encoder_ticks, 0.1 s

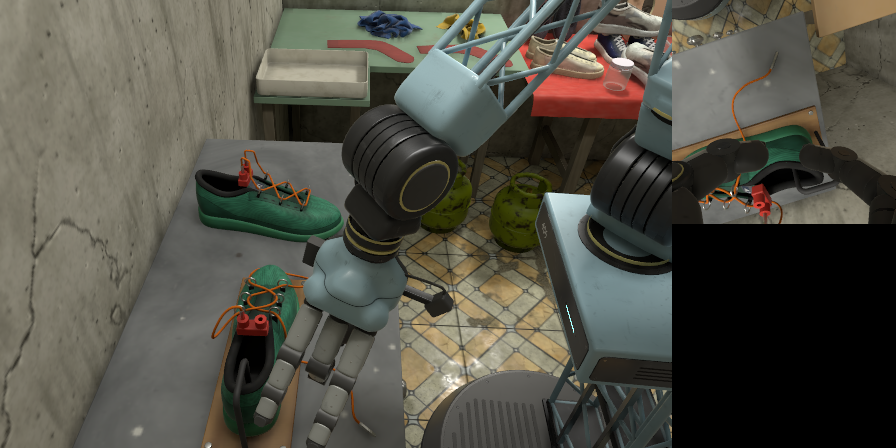R joints -44 9 -10 123 -2 35 -37, 520 307 152, 21 8 -98, 27 95 14, 26, tips 0 -26 158, 30 124 157, 0 24 160, -30 125 157. Torso joints 523. Camera 481 700 701, 7 -75 -65, -99 -10 1
1548,2153,1939,3448,2024,2450,1626,26,0,-26,158,30,124,157,0,24,160,-30,125,157,523

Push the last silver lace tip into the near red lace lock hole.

1550,2207,1945,3458,2100,2454,1714,26,0,-26,158,30,125,157,0,24,160,-30,124,157,523
